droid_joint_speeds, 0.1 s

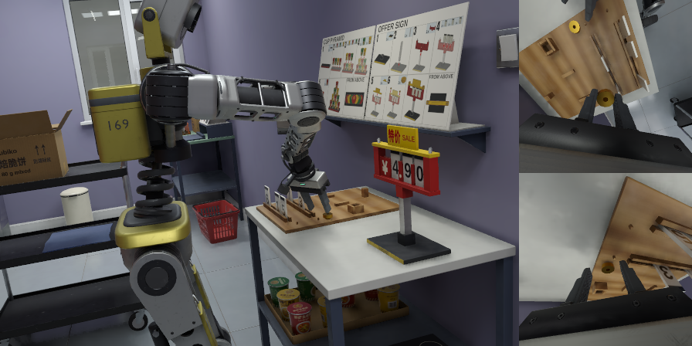R joints 82 -12 -120 73 -117 48 -113, 438 158 61, 34 25 -91, -59 81 0, 50. L joints 71 65 -74 101 82 -90 91, 436 339 193, 0 0 -100, -83 55 0, 29. Torso joints 470. Base. Camera 42 -1142 465, 17 96 -20, 98 -19 -11

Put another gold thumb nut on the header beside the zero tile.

[-0.35, -0.21, 0.08, -0.73, 0.11, -0.09, -0.51, 0.54, -0.01, 0.00, 0.00, -0.01, 0.00, 0.01, -0.01, 0.83, 0.004, 0.000, 0.000, 0.00]
